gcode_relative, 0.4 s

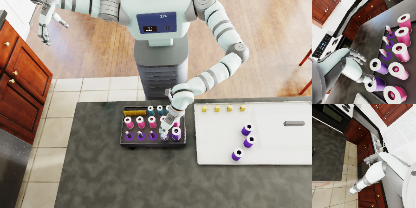R 327 -359 465, 0 0 -100, 83 -56 0, 81, tips 13 -10 103, 18 89 104, 3 90 105. L 590 38 137, 0 1 -100, -80 60 0, 47, tips 13 -9 105, 18 -69 106, 3 -69 106. Base. Camera 952 82 1046, -47 -9 -88, -2 100 -10

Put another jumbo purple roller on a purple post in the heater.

T1 G91 G1 X0.0 Y0.7 Z0.2
T2 G91 G1 X23.6 Y85.4 Z2.4 A-0.1 B0.1 C14.3 S47.6
